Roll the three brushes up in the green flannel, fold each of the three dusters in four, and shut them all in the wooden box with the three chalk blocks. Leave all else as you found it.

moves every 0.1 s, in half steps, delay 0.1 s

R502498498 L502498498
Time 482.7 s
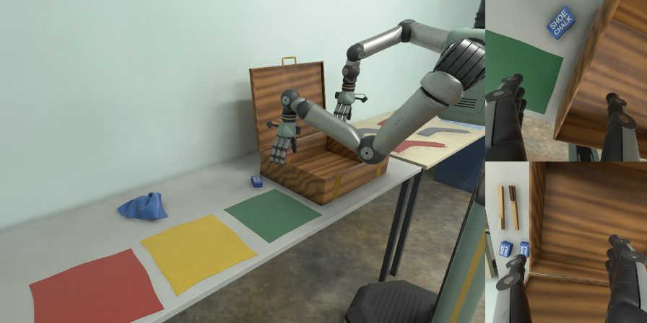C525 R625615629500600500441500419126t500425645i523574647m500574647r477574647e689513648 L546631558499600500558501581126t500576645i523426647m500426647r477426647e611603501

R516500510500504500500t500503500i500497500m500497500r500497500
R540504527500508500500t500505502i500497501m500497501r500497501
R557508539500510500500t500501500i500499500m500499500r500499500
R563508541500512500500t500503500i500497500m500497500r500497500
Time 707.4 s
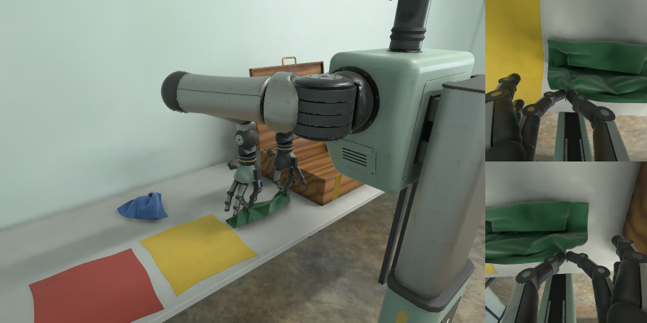C525 R541648518506600493577500564000t500490645i523577645m500507646r477586642e598546549 L506648490505600493577500563000t500509645i523423645m500492647r477422645e465544441

R482496520 L482496522498500498500
R480500520498500498500 L482500520498500498500
R480504520496500498500 L482506520496500498500
R482508522496500498500 L482510520496500496500
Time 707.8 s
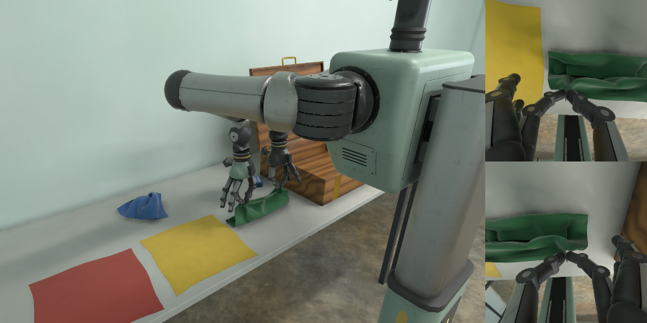C525 R537648523508599491577500564000t500490645i523577645m500507646r477586642e596546548 L502648495507599491577500563000t500509645i523423645m500492647r477422645e467543443

R482510522498500498500 L484510522
R482510520498500498500 L484510522498500498500
R484510520498500498500 L482510520498500498500
R484512520498500498500 L482512518498500498500
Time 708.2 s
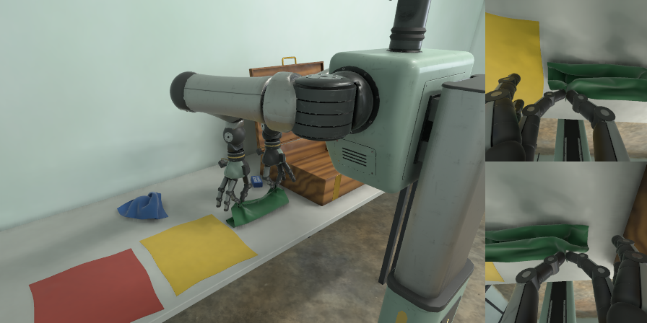C525 R533651528509599489577500564000t500490645i523577645m500507646r477586642e592547546 L498650500509599488577500563000t500509645i523423645m500492647r477422645e469545447

R484514518498500498500 L484512518496500498500
R486514516498500498500 L486514516
R486514516498500498500 L488516516
R488516514 L490518514500500498500
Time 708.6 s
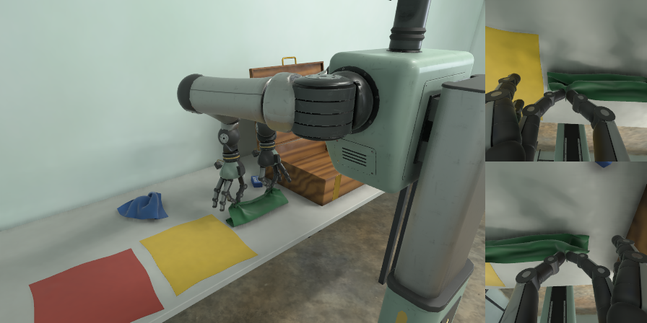C525 R529654533511598486577500564000t500490645i523577645m500507646r477586642e586549543 L494654505511598486577501563000t500509645i523423645m500492647r477422645e474548451

R488518512 L490518512498500498500
R490518512498500498500 L488518510
R490518512 L490516512
R490518512 L490518510500500498500
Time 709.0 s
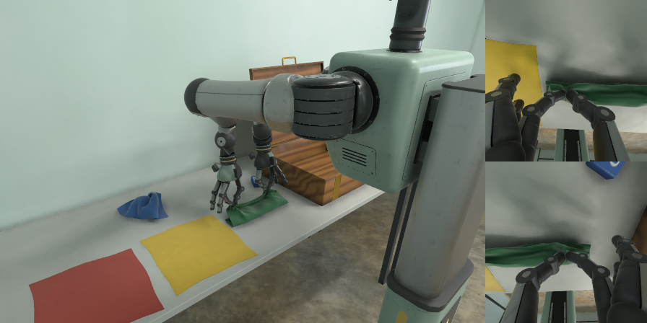C525 R527658536513598485577500564000t500490645i523577645m500507646r477586642e583551541 L492658507512598485577500563000t500509645i523423645m500492647r477422645e476550454

R492518510500500500500 L492518510498500498500
R494516508 L494516508
R494516506 L496516508
R496516506500500500500 L494516504
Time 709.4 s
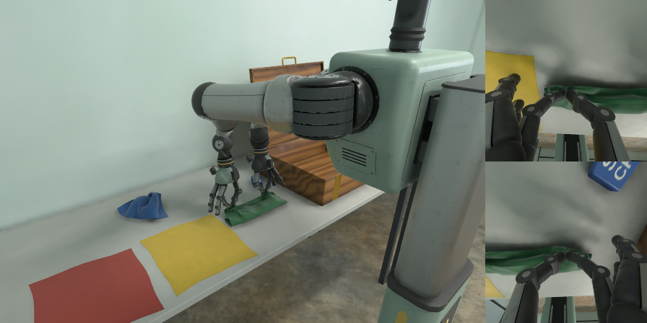C525 R525663538513598485577500564000t500490645i523577645m500507646r477586642e579555538 L490662510513598484577500563000t500509645i523423645m500492647r477422645e481554458

R496514504 L496516504
R496514502 L496514504
R498512502 L498512502
R500506502
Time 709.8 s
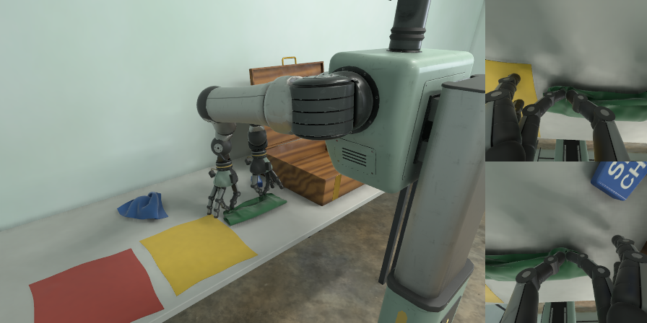C525 R524666539513598484577500564000t500490645i523577645m500507646r477586642e576557535 L489666512513598484577500563000t500509645i523423645m500492647r477422645e484556459

hold
R502498498
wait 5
L502498496
hold
hold
hold
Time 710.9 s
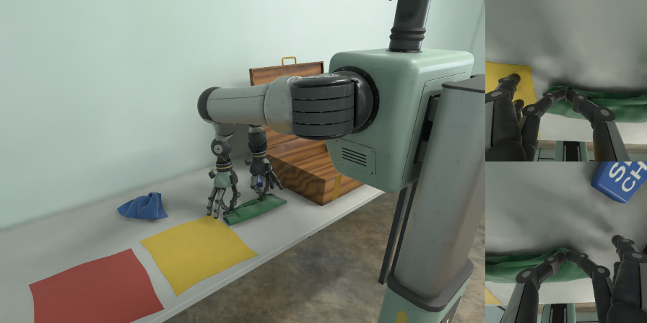C525 R523667540513598485577500564000t500490645i523577645m500507646r477586642e576557535 L489666511513598484577500563000t500509645i523423645m500492647r477422645e484556459

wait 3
R500496500 L498496500
R498492504i500501500m500465477 L494492502t500475486m500537475
R498492506t500519491i500507497m500473484r500504497 L494492504t500481490i500493497m500529483r500494497
R498492506t500508497i500518490m500489495r500511492 L494492504t500492496i500483491m500513493r500483491
R498494504t500497500i500518489m500505500r500512492 L496494502t500503499i500481489m500497499r500480488
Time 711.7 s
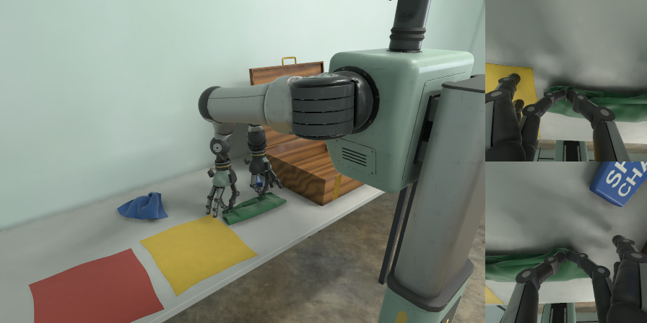C525 R523666541513598485577500564000t500490645i523581643m500507646r477587641e575557535 L487665513513598484577500563000t500509645i523419644m500492647r477420644e485556460

R500496502t500499500i500517488m500503500r500511492 L496496500t500501500i500485490m500499500r500484489
R500498502t500494500i500512491m500507500r500509493 L498498500t500505500i500490492m500496500r500489491
Rt500497500m500503500 L500498500t500503500i500493494m500497500
R500498500t500495500m500505500 L500498500t500506500m500495500
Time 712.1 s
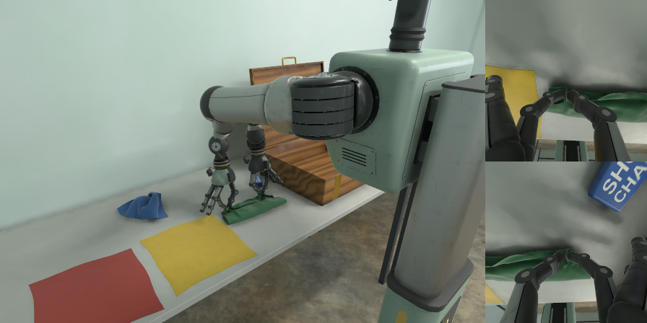C525 R522665542513598485577500564006t500487645i523601630m500511646r477601631e574557534 L486664513513598484577500563004t500511645i523401632m500490647r477400631e486556461

Rt500498500m500502500 L498498500t500502500m500499500
R500498500t500495500m500505500 Lt500504500m500496500
R500496502t500498500m500502500 L500494498t500502500m500498500
R502486502508500506500t500495500m500505500 L498486498508498506500t500505500m500495500
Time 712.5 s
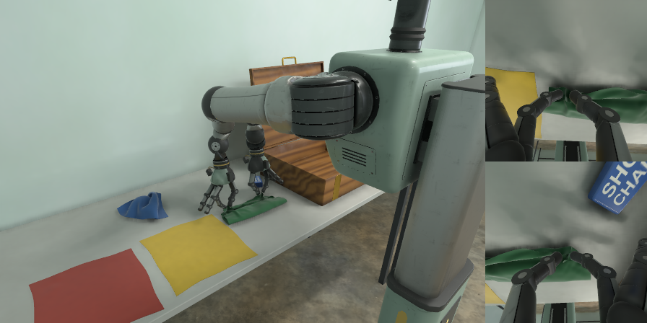C525 R522665543513598485577500564012t500484645i523603629m500514646r477602630e574557534 L486664514513598484577500563010t500515645i523398630m500487647r477398629e487556461

R502474500518500514500t500498500m500502500 L498478498516498514500t500502500m500498500
R500464498520500518500t500495500m500505500 L498468498520500518500t500505500m500496500
R500456498518500518500t500493500m500507500 L502460498522500516500t500507500m500493500
R498450500512500512500t500490500m500510500 L500450500514500510500t500510500m500490500
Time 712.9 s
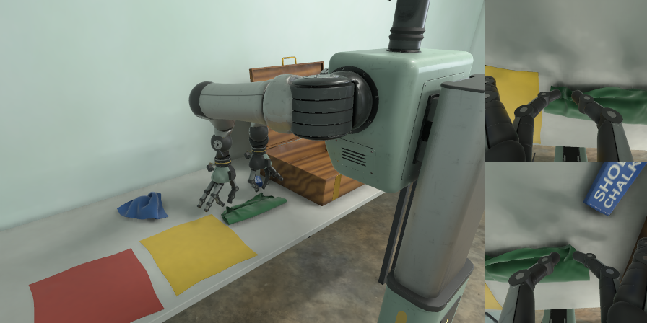C525 R521661543505600495577499564020t500481645i523603629m500518646r477602630e582552540 L485661514504600493577501564017t500518645i523398629m500483647r477398629e478551455

R496446500 L496448498t500509500m500491500
R496444500 L496444498m500494500
R498448500 L496448496
R500466498 L498468496t500502500
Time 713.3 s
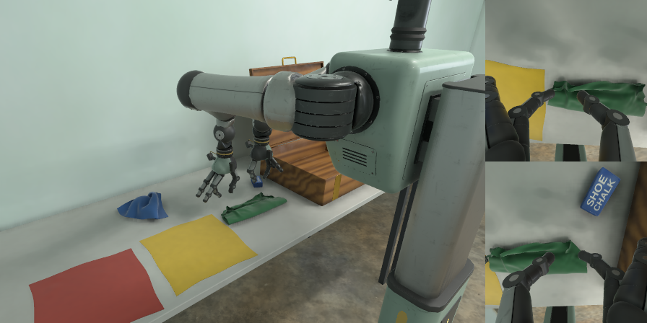C525 R520648544500600500577500564039t500471645i523603629m500528646r477602630e587544544 L484648514500600500577500564037t500528645i523398629m500473647r477398629e472542450

R500486498 L500486498
hold
hold
hold
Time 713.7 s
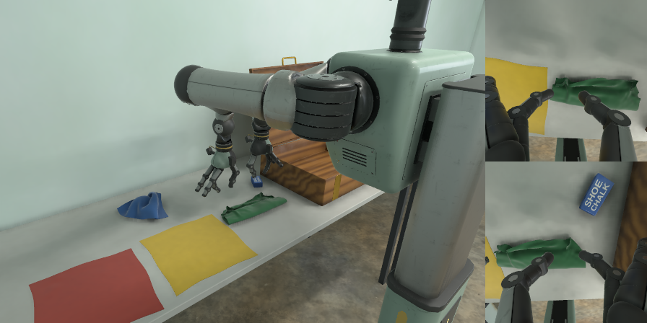C525 R520645544500600500577500564040t500471645i523603629m500528646r477602630e587543544 L484645514500600499577500564039t500529645i523398629m500473647r477398629e472541450

hold
R500498488500514500500t500498500m500502500 L488496480
R500500480500526500500 L471494464
R500500476500530500500t500494500m500505500 L463494459502498500500
